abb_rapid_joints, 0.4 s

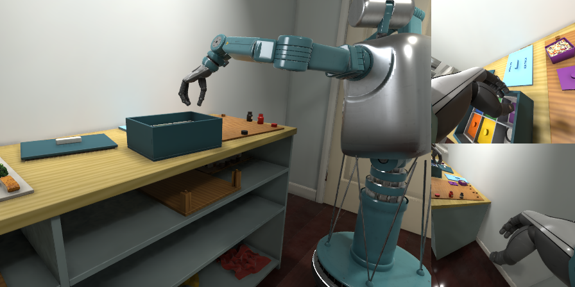R joints -3 147 -21 94 31 57 100, 499 -371 1042, -5 32 -95, 81 57 15, 48, tips 15 15 124, 21 78 126, 4 78 125. L joints 86 98 -68 98 65 -70 51, 449 640 942, 1 1 -100, -68 -73 -1, 26, tips 15 -27 125, 24 -67 126, 6 -67 125. Torso joints 197. Base. Camera -435 1174 1068, 78 -56 -27, -58 -81 2
T_ROB_R: MoveAbsJ [-2.7,147.0,-21.5,94.0,30.7,57.2,99.5], vmax, fine, tool0;
T_ROB_R: g_MoveTo 48.0;
T_ROB_R: Set_thumb [15.3,15.5,124.5];
T_ROB_R: Set_index [21.1,78.4,125.6];
T_ROB_R: Set_middle [4.1,78.4,125.3];
T_ROB_L: MoveAbsJ [86.3,98.4,-67.7,97.5,64.8,-69.9,50.6], vmax, fine, tool0;
T_ROB_L: g_MoveTo 25.6;
T_ROB_L: Set_thumb [15.2,-26.8,124.8];
T_ROB_L: Set_index [23.8,-67.3,125.9];
T_ROB_L: Set_middle [6.2,-67.5,125.3];
Set_torso [197.3];
Set_base [0.0,0.0,0.0];

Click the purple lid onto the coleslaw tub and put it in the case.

T_ROB_R: g_MoveTo 48.3;
T_ROB_R: Set_thumb [15.6,14.8,124.5];
T_ROB_R: Set_index [21.1,78.5,125.8];
T_ROB_R: Set_middle [4.2,78.6,125.4];
T_ROB_L: MoveAbsJ [84.9,83.4,-65.7,98.2,54.4,-79.7,65.5], vmax, fine, tool0;
T_ROB_L: g_MoveTo 26.0;
T_ROB_L: Set_thumb [15.3,-26.5,124.8];
T_ROB_L: Set_index [23.8,-67.4,125.9];
T_ROB_L: Set_middle [6.1,-68.0,125.7];
